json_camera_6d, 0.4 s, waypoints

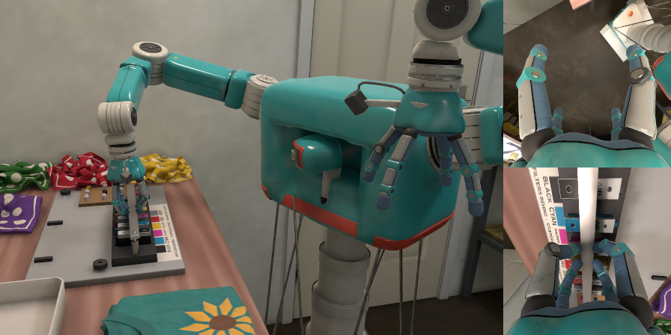R -274 94 1014, 6 94 32, -88 -10 47, 23, tips 0 -18 122, 19 0 123, 0 19 122, -18 0 123. L 210 27 558, -3 96 29, -64 -24 73, 126, tips 0 73 123, 73 0 123, 0 -73 123, -73 0 123. Base. Camera 488, 3 -95 -30
{"right": {"position": [-0.274, 0.094, 1.014], "rotation": [-0.476, 0.312, -0.823, -0.878, -0.103, 0.468], "gripper": 0.023, "thumb": [0.000, -0.018, 0.122], "index": [0.019, 0.000, 0.123], "middle": [0.000, 0.019, 0.122], "ring": [-0.018, 0.000, 0.123]}, "left": {"position": [0.210, 0.027, 0.558], "rotation": [-0.770, 0.162, -0.617, -0.637, -0.243, 0.731], "gripper": 0.126, "thumb": [0.000, 0.073, 0.123], "index": [0.073, 0.000, 0.123], "middle": [0.000, -0.073, 0.123], "ring": [-0.073, 0.000, 0.123]}, "base": [0.000, 0.000, 0.000]}

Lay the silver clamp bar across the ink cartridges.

{"right": {"position": [-0.275, 0.101, 1.015], "rotation": [-0.476, 0.312, -0.822, -0.877, -0.104, 0.468], "gripper": 0.008, "thumb": [0.000, 0.000, 0.112], "index": [-0.006, 0.000, 0.108], "middle": [0.000, -0.006, 0.108], "ring": [0.007, 0.000, 0.108]}, "left": {"position": [0.210, 0.027, 0.558], "rotation": [-0.770, 0.161, -0.617, -0.637, -0.243, 0.731], "gripper": 0.126, "thumb": [0.000, 0.073, 0.123], "index": [0.073, 0.000, 0.123], "middle": [0.000, -0.073, 0.123], "ring": [-0.073, 0.000, 0.123]}, "base": [0.000, 0.000, 0.000]}
